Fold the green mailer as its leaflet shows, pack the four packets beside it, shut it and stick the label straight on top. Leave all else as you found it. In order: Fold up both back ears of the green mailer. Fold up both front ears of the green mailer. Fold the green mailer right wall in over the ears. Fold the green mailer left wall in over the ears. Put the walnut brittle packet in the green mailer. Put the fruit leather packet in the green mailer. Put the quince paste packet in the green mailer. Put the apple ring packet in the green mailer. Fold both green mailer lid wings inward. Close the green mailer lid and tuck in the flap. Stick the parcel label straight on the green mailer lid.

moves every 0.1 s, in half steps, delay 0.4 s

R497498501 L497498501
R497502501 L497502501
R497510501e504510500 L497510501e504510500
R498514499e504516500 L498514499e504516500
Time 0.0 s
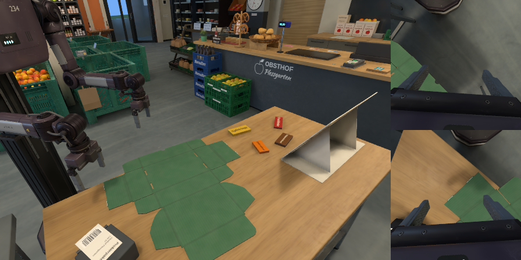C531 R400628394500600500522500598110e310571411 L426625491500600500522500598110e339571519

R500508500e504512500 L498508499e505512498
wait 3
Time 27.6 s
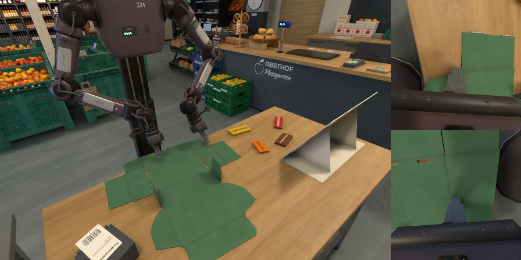C531 R450654449519594472458534584000e356568468 L509653480542589484535468412000e520558558

L480476490503500493500
L483486493
L485494494499502502500
hold
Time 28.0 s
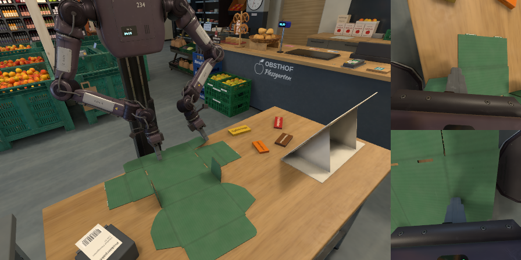C531 R450654449519594471458534584000e356568468 L508648479548587486532468411000e521557555

hold
L503498503494502510500
L520502510491502518500
L530524516490500520500
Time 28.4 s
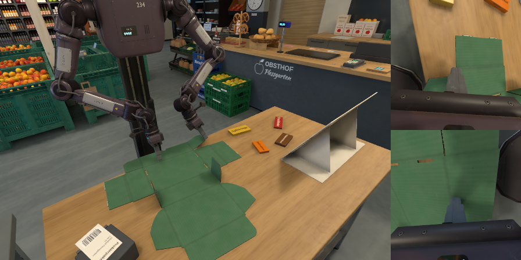C531 R450654449519594472458534584000e356568468 L507645479551585488532469410000e523557552

L526546515487500521500
L512542509488500519500
L496524499492500514500
L484510492494500509500
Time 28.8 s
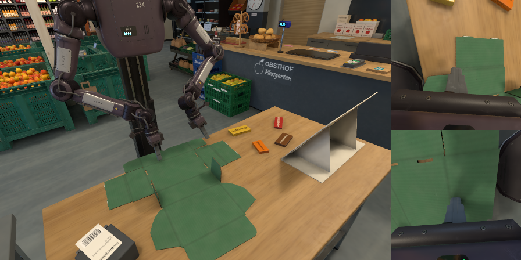C531 R450654449520594472458534584000e356568468 L510646480543589484534468412000e522556559

L480502490498500506500
L483500493499500504500
L491498496496500505500
L493484497495500507500
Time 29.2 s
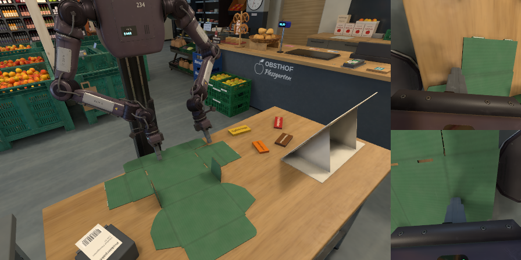C531 R450654449520594472458534584000e356568468 L512654481532592478538466414000e518557566

L487468495494502510500
L480460492491502518500e490492530
R497510503 L473458487489500522500
L464458483492500514500
